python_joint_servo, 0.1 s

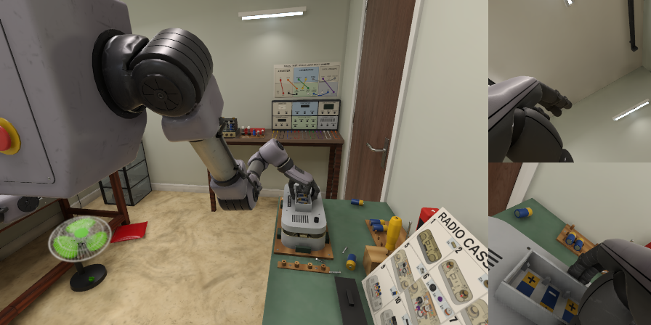R joints 27 8 63 -33 -89 89, 541 -452 123, 0 -5 -100, -3 -100 5, 51, tips 14 15 124, 24 81 126, 5 81 125, -12 43 56, -28 40 51. L joints -52 10 140 10 30 0, 311 270 381, 98 -14 -16, -17 -4 -98, 96, tips 15 12 123, 26 -105 124, 5 -106 125, -16 -106 122, -40 -102 103. Torso joints 587. Base. Camera -321 -391 590, 92 17 -35, 17 -98 -4
right.servo_j([0.479, 0.131, 1.096, -0.577, -1.556, 1.546])
right.gripper.move(0.051)
right.move_thumb(0.014, 0.015, 0.124)
right.move_index(0.024, 0.081, 0.126)
right.move_middle(0.005, 0.081, 0.125)
right.move_ring(-0.012, 0.043, 0.056)
right.move_little(-0.028, 0.040, 0.051)
left.servo_j([-0.907, 0.174, 2.444, 0.174, 0.521, 0.000])
left.gripper.move(0.096)
left.move_thumb(0.015, 0.012, 0.123)
left.move_index(0.026, -0.105, 0.124)
left.move_middle(0.005, -0.106, 0.125)
left.move_ring(-0.016, -0.106, 0.122)
left.move_little(-0.040, -0.102, 0.103)
torso.move(0.587)
base.move(0.000, 0.000, 0.000)

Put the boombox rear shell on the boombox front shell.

right.servo_j([0.484, 0.130, 1.051, -0.580, -1.521, 1.568])
right.gripper.move(0.036)
right.move_thumb(0.018, 0.051, 0.114)
right.move_index(0.022, 0.061, 0.123)
right.move_middle(0.005, 0.063, 0.120)
right.move_little(-0.028, 0.041, 0.051)
left.servo_j([-0.906, 0.173, 2.443, 0.172, 0.521, 0.002])
